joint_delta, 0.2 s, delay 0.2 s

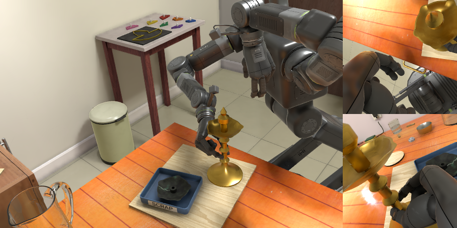R joints 75 11 -89 106 -146 30 -73, 357 247 92, -41 78 -46, 88 47 0, 3, tips 15 34 124, 16 60 125, 7 45 63, -10 43 56, -22 42 51. L joints -18 129 71 133 -36 100 -17, 237 178 279, -14 -46 -88, 2 -89 46, 59, tips 15 -10 125, 24 -83 126, 6 -83 126, -10 -41 66, -21 -40 59. Torso joints 185. Base. Camera 635 1002 758, -14 -83 -53, -97 23 -10

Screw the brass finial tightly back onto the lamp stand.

R500500500500500500499497t500517494i503484494m500500500r500500500l500500500 L500504502497513498499499t500500500i500499500m500500500r500500500l500500500 B500500500
